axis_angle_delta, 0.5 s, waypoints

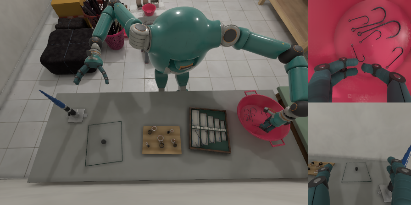R 266 -501 985, 99 -6 -14, -4 -99 12, 126, tips 0 -75 146, 12 74 147, -12 74 147. L 532 435 773, 2 -2 -100, -63 77 -2, 6, tips 0 12 130, 12 -11 131, -12 -11 131. Base. Camera 700 -221 1567, -43 4 -90, 10 99 -1

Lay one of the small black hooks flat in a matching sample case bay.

right position: 0.0 0.0 0.0; rotation: -0.59 -0.79 0.19 0.2; index: 0.0 0.0 0.0; middle: 0.0 0.0 0.0
left position: 0.6 -0.3 0.1; rotation: 0.00 0.01 1.00 5.0; gripper: 0.5; thumb: 0.0 -0.1 -0.1; index: 0.0 0.1 -0.1; middle: 0.0 0.0 0.0
base: 0.0 0.0 0.0
